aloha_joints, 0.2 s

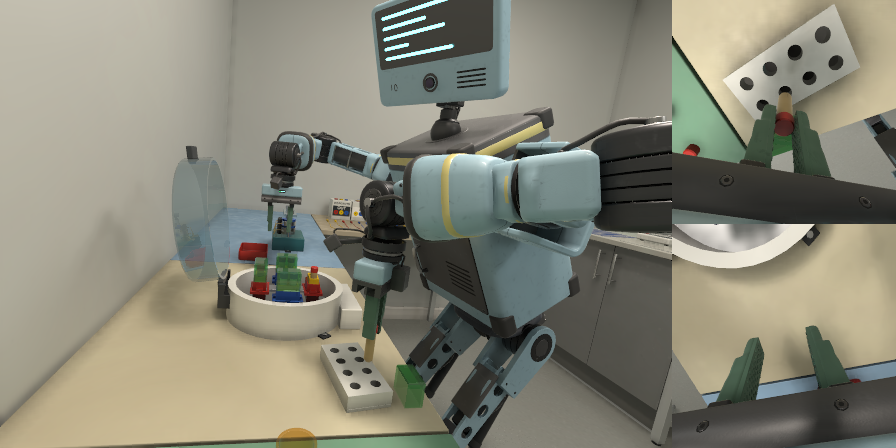R joints 139 54 -111 117 -80 82 -21, 452 -254 170, 0 0 -100, 99 -16 0, 41. L joints 132 59 -112 132 88 -78 26, 381 248 106, 1 1 -100, -72 -69 -1, 17. Torso joints 395. Base. Camera 640 729 366, -34 -93 -17, -94 33 10
[2.298, 1.030, -1.963, 2.310, 1.528, -1.355, 0.457, 0.15, 2.434, 0.935, -1.934, 2.038, -1.395, 1.426, -0.363, 0.38, 0.395, 0.000, 0.000, 0.000]

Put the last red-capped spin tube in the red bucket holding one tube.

[2.329, 0.969, -1.905, 2.296, 1.619, -1.392, 0.435, 0.13, 2.433, 0.935, -1.935, 2.035, -1.395, 1.425, -0.366, 0.38, 0.395, 0.000, 0.000, 0.000]
